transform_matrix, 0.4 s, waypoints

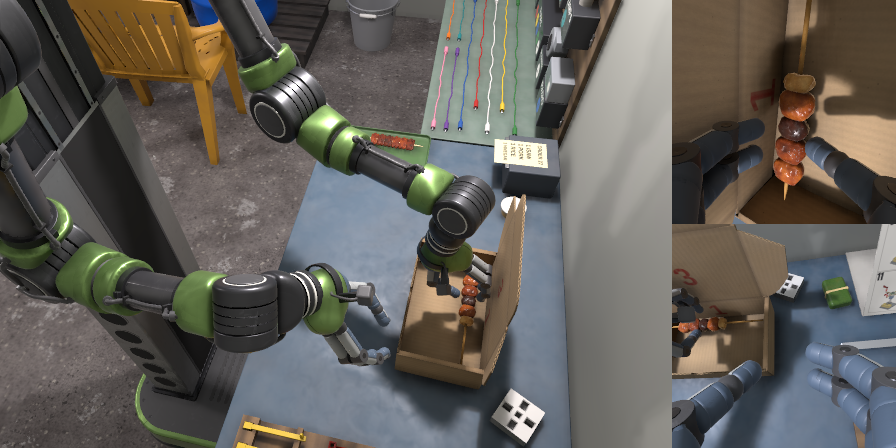R 457 -181 1001, 64 5 -77, 1 -100 -5, 34, tips 0 -26 146, 12 25 146, -12 25 147. L 594 12 852, 47 -1 -88, -88 2 -47, 31, tips 0 25 145, 12 -23 147, -12 -23 147. Base. Camera 497 -505 1684, -17 59 -79, 97 23 -4
right matrix: 0.767 0.014 0.641 0.457 -0.025 -0.998 0.051 -0.181 0.641 -0.055 -0.766 1.001; gripper: 0.034; thumb: 0.000 -0.026 0.146; index: 0.012 0.025 0.146; middle: -0.012 0.025 0.147
left matrix: -0.029 -0.882 0.471 0.594 -1.000 0.025 -0.015 0.012 0.002 -0.471 -0.882 0.852; gripper: 0.031; thumb: 0.000 0.025 0.145; index: 0.012 -0.023 0.147; middle: -0.012 -0.023 0.147
base: 0.000 0.000 0.000

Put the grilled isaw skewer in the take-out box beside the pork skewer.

right matrix: 0.767 0.013 0.641 0.457 -0.024 -0.998 0.050 -0.181 0.641 -0.054 -0.766 1.000; index: 0.012 0.025 0.147
left matrix: -0.290 -0.785 0.547 0.544 -0.955 0.269 -0.120 0.093 -0.053 -0.558 -0.828 0.896; gripper: 0.052; thumb: 0.000 0.035 0.145; index: 0.012 -0.035 0.147; middle: -0.012 -0.034 0.147
